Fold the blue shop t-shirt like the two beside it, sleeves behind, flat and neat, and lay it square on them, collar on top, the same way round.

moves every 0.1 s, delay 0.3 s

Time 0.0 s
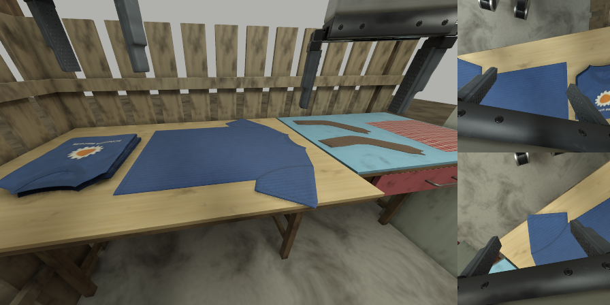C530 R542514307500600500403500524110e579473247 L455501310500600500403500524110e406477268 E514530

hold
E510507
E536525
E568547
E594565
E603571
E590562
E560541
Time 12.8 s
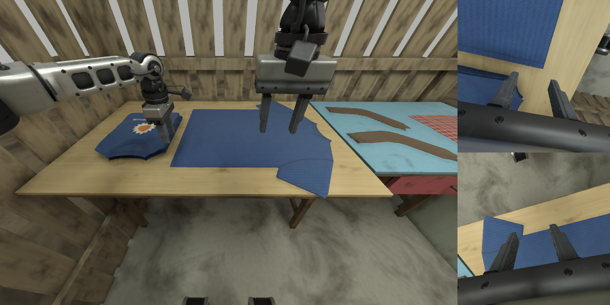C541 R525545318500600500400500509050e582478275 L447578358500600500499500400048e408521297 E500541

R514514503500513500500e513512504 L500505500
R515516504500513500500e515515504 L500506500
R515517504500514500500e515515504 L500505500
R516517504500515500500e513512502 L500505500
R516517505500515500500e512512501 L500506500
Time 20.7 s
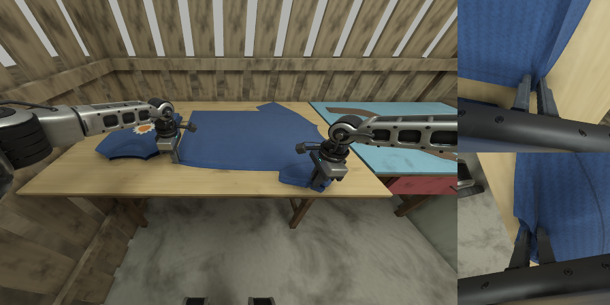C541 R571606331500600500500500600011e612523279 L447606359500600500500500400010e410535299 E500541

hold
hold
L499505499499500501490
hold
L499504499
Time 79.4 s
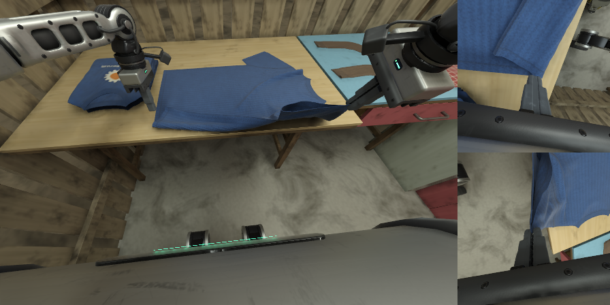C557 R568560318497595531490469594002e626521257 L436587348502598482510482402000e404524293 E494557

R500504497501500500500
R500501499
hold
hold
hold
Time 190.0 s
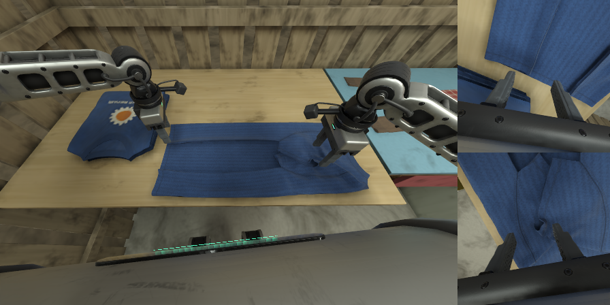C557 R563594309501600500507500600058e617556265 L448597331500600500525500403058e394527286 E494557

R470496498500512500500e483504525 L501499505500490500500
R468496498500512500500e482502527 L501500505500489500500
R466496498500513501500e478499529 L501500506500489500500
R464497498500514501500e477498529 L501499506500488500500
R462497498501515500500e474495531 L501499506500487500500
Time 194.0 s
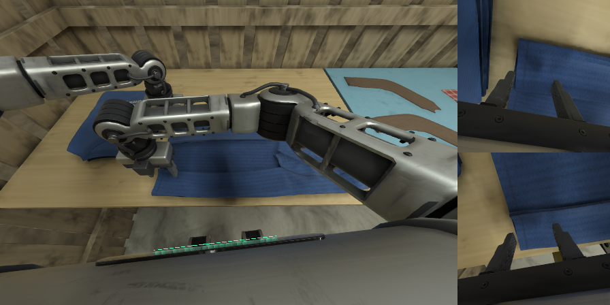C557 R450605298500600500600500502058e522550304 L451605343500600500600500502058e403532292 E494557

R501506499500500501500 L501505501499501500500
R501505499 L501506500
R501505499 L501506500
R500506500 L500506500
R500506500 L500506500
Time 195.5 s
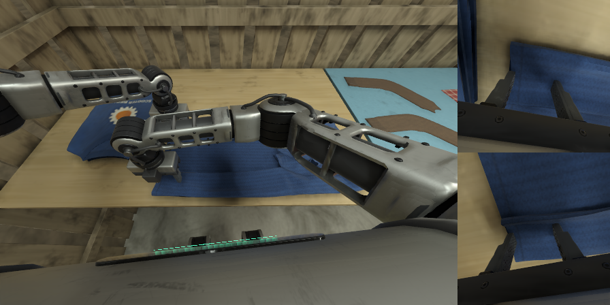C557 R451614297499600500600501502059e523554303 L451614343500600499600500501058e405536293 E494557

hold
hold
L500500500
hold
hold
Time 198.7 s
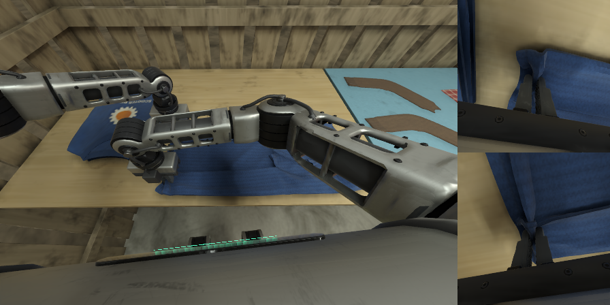C557 R451614297500600500600500502008e523554303 L451614343500600500600500501007e405537293 E494557

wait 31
R502500501 L501502499
R503497501 L502500499
R504495501500501500500 L504496499
R505492501 L506492499
R506490501 L507490500
R507489501 L507489500
R509487500 L508488500
R510486500 L509487500
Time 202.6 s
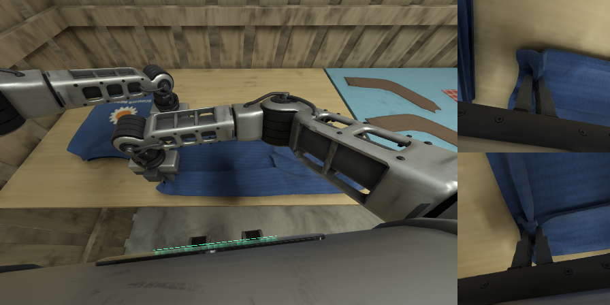C557 R453612297500600500600500501008e525554304 L453612343500600499600500501007e405536293 E494557

R511486500 L511485500501501500500
R513486500 L513485500
R515485500 L515484500500500500500
R516484500 L516484500
R517483501 L517483500
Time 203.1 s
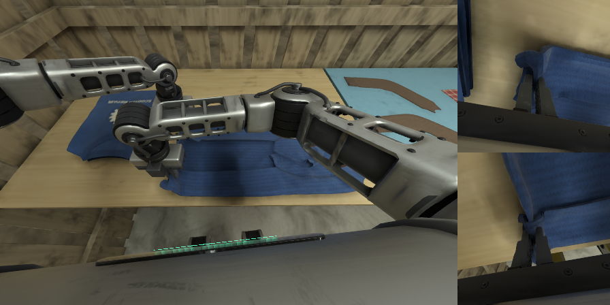C557 R458604298500600500600500501008e531550308 L458604343500600500600500501007e407532295 E494557

R519482501 L519482500
R520481500 L520481501
R520481500 L520481501
R520480500e517484507 L520480500
R521480500e520478508 L520479501501500500500
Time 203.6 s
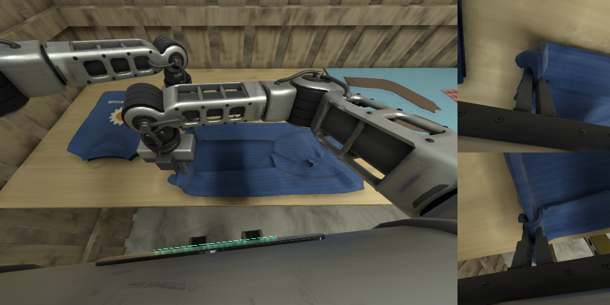C557 R468594298500600500600500501008e539547311 L468595343500600500600500501007e413528298 E494557

R521479500 L521479500
R521479500e520481505 L521479500501500500500
R521479501e519477504 L520479500502500500500
R521479500e521479503 L521479501
R521478500e519482501 L521478500502500500500
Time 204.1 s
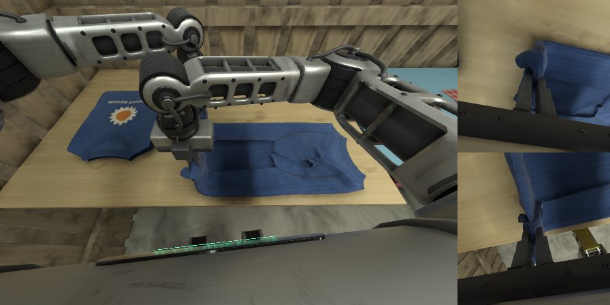C557 R479583298499600500600501501008e550537315 L479584343500600501600500501007e421523301 E494557

R522478501e522476501 L521479500
R522479500 L522479500502501500500
R522480500 L522480500
R522479500 L522478500502500500500
R523479500e524481495 L522478501503500500500
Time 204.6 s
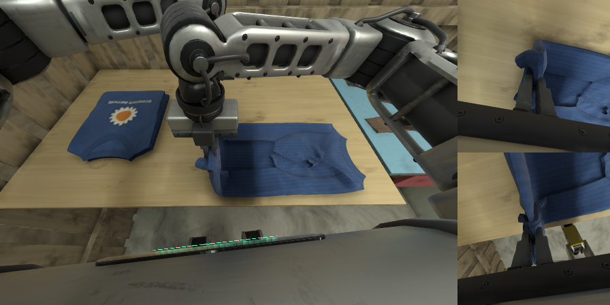C557 R491571298500600500600500501008e561525315 L490572343500600504600500501007e430517303 E494557

R522478500e524474493 L521478501503500500500
R522478500e523479492 L521479500503500500500
R521480501 L521481500503500500500
R521483501 L520483500503500500500
R520487500e521488490 L520487500
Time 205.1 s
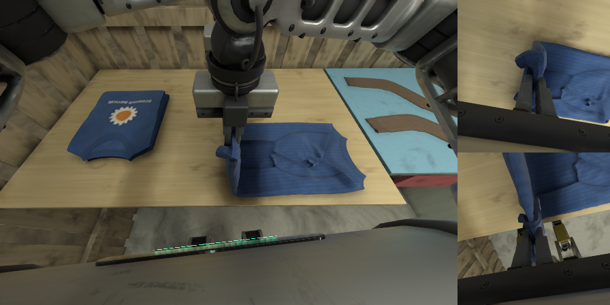C557 R503560298500600500600500501008e574516312 L502560343500600509600500501007e441510303 E494557

R519492500e520487489 L519491500502500500500
R518495500e520493490 L518495500503500500500
R517498500e519499491 L517498501
R516500501500500501500 L515500501502500501500
R514500501 L514500500502500502500
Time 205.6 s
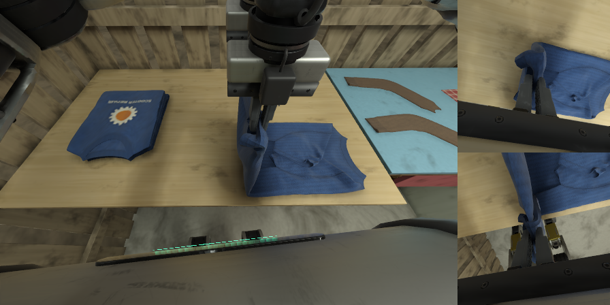C557 R514552298500600500600500501008e585511307 L513553343500599513600500501007e451507301 E494557

R513501500500500501500 L513500500
R512501500500500501500 L512501500501500501500
R510501500 L510501501502500501500
R508501500500500501500 L508501500
R505500500 L504501500
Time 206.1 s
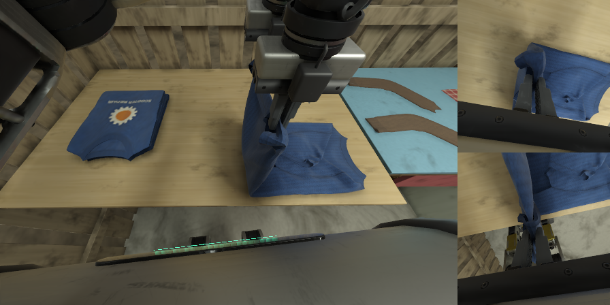C557 R522552299498600500600502501008e594513302 L521553344498599516600502501007e460507300 E494557

R502500500
hold
L500500500
hold
L500500500500500501500
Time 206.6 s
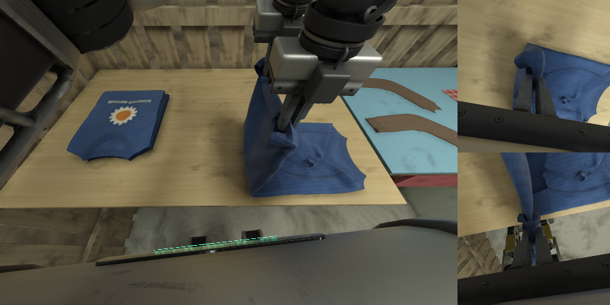C557 R525552299497600500600503501008e597514300 L524553344497598517600503501007e463507299 E494557

hold
hold
hold
hold
hold
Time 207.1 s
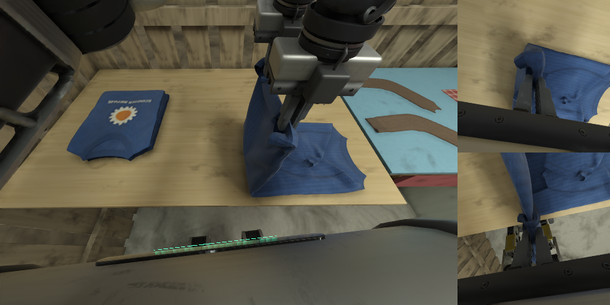C557 R525552298497600500600503501008e597514300 L524553344496598517600504501007e463507299 E494557

R499500500 L499500500 B500500499
B500500497
R499500501 L498500500500499500500 B500500496
R499500501500499500500 L498500501 B500500494
R498500501 L496500501500499500500 B500500493
R497500501500499500500 L495500501 B500500492
R496500501500499500500 L494500501500499500500 B500500491
R496500501500498500500 L493500501500498500500 B500500489
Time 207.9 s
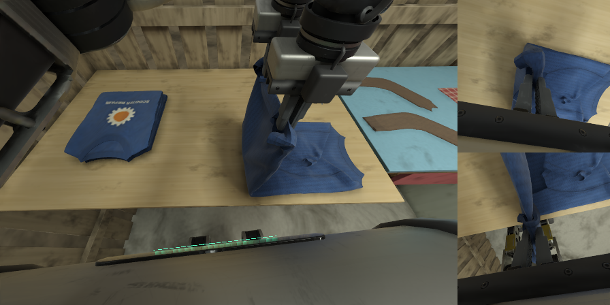C557 R524552299497600500600503502008e596514301 L522553344496598517600504503007e462507299 E494557

R495500501500498500500 L492500501500498500500 B500500488
R494500502500498500500 L491500502500498500500 B500500487
R493500502500498500500 L490500502500498500500 B500500486
R493500502500497500500 L489500501500498500500 B500500485
R493500502500497500500 L488499501500497500500 B500500484
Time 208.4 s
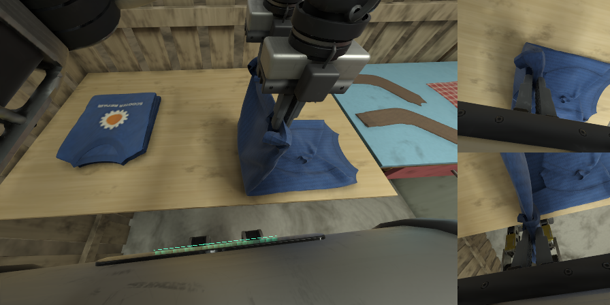C557 R521552300497600500600503505008e594513303 L518553345496598517600503506007e458506300 E494557

R492500502500497500500 L487499502500497500500 B500500482
R491500502500497500500 L486500502500497500500 B500500481
R491500502500496500500 L486500501500496500500 B500500481
R490500502500496500500 L484500501500496500500 B500500480
R489500502500496500500 L483500501499496500500 B500500479
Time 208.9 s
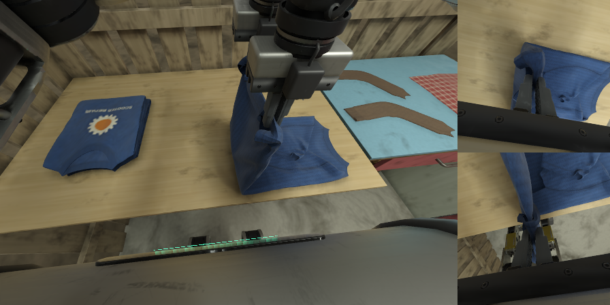C557 R517553301497600500599503511008e589513305 L512553345495598517599503511007e452506301 E494557

R489499502500496500500 L483500501499496500500 B500500479
R489500502500496500500 L482500501500496501500 B500500478
R488500502500496500500 L481500500500496501500 B500500477
R488500502500496501500 L481500500500496500500 B500500477
R487500501500495501500 L480500500500495500500 B500500476
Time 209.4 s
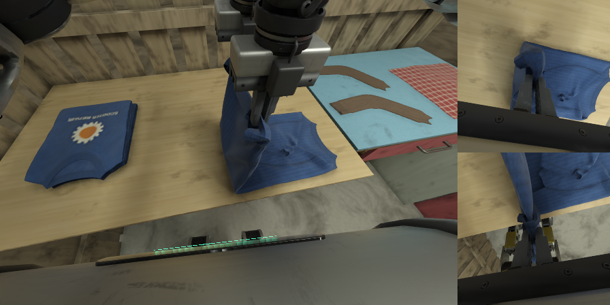C557 R511552302497600499598503518008e583513308 L503553346494598516598503519007e444506301 E494557

R487499501500495500500 L480500500500495500500 B500500476
R487499501500495500500 L480500499500496500500 B500500476
R487500501500495500500 L479500498500495500500 B500500476
R486500500500495500500 L478500498500495500500 B500500475
R486500500500496500500 L479500498500495500500 B500500475
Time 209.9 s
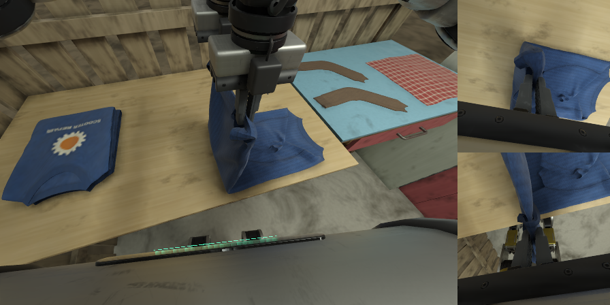C557 R504552303496600499596504527008e576513311 L492553346492598516596503527007e434505301 E494557

R486500500500495500500 L479500498500495500500 B500500475
R486500500500495500500 L479500497500495501500 B500500475
R486500500500495500500 L479500496499495501500 B500500475
R487500499500495500500 L479500496499495500500 B500500476
R487500499500495500500 L479500496500495500500 B500500476
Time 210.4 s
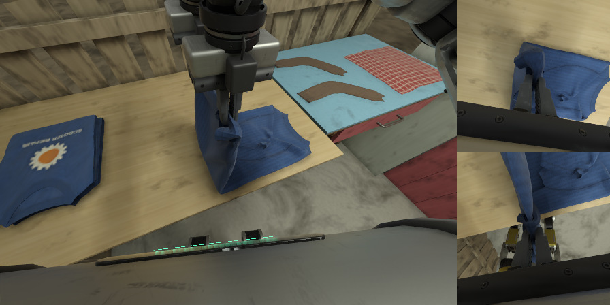C557 R497552303497600498594504535008e569512313 L481553345491598515593503535007e425505299 E494557

R486500499500495500500 L479499496500495500500 B500500477
R486500498500495500500 L479499495500496500500 B500500477
R487500498501495500500 L480500495500496500500 B500500477
R487500498501496500500 L481500495500495500500 B500500478
R488500498500496500500 L482500494500495500500 B500500479
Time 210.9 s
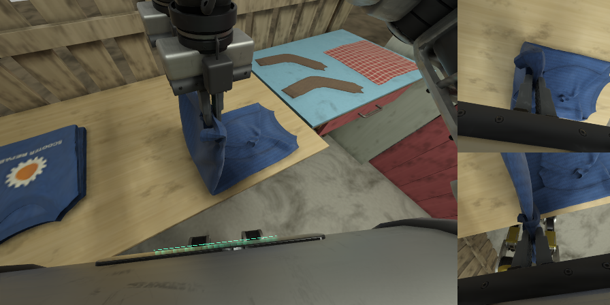C557 R490552302497600498590504544008e562512314 L470553343489598514590503544007e416505296 E494557

R488500498500495500500 L481500494500496500500e485497491 B500500479
R488500498500495501500 L482500494500496500500 B500500480
R489500497500496501500 L483500494500496500500 B500500481
R489499497500496500500 L484500494500496501500 B500500482
R489499497500496500500 L484500494500496501500 B500500483
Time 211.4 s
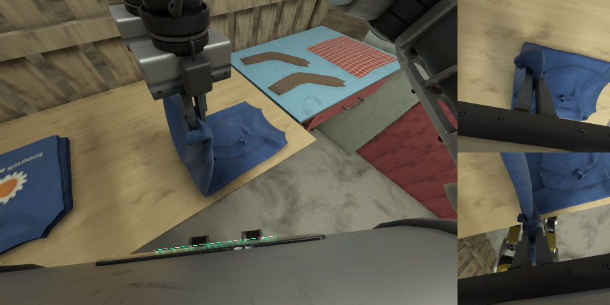C557 R482553301497600498585503552008e554512314 L459553339489598513585503552007e406505291 E494557

R490500497500497500500 L485500494500496500500 B500500484
R491500498500497500500 L486500494500497500500 B500500485
R491500498500496500500 L487500495500497500500 B500500486
R492500497500497500500 L488500495500497500500 B500500488
R493500497500497500500 L489499495499497500500 B500500489
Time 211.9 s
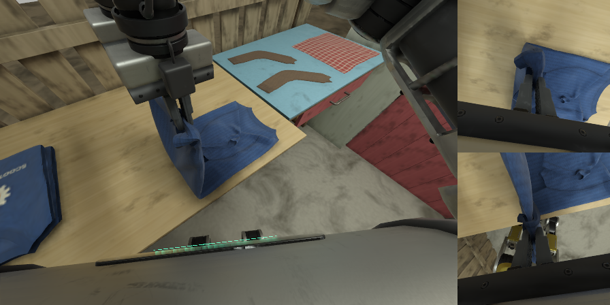C557 R477552299497600498582504558008e548511314 L450553336487598512581503558007e399506287 E494557

R493500498500497500500 L490499495499497500500 B500500490
R494500498500498500500 L492500495500498500500 B500500491
R495500498500498500500 L492500496500498500500 B500500492
R495500498 L493500497500498500500 B500500493
R496500499500498500500 L494500497 B500500495
